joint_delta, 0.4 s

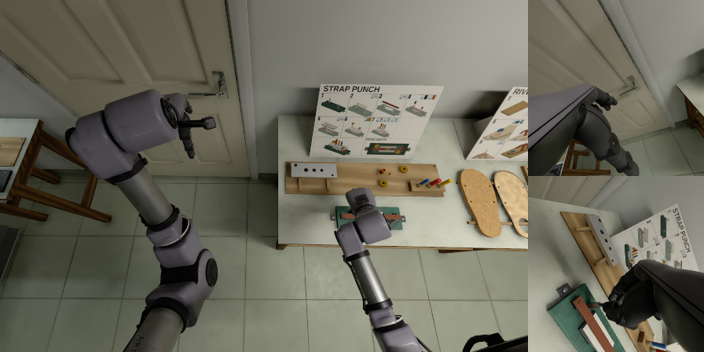R joints -22 6 108 -19 -54 4, 335 -370 102, -8 -37 -93, 100 -3 -8, 11, tips 15 32 124, 21 56 125, 5 60 125, -12 43 55, -28 40 51. L joints 32 -15 116 164 110 172, 545 86 439, 0 1 -100, -100 1 0, 96, tips 15 12 123, 26 -105 124, 5 -106 125, -16 -106 122, -40 -102 103. Torso joints 671. Base. Camera 214 -13 918, 35 -9 -93, -24 -97 0

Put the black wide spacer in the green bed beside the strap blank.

R483537506575537528489t500511497i500495498m500494498r500500500l500500500
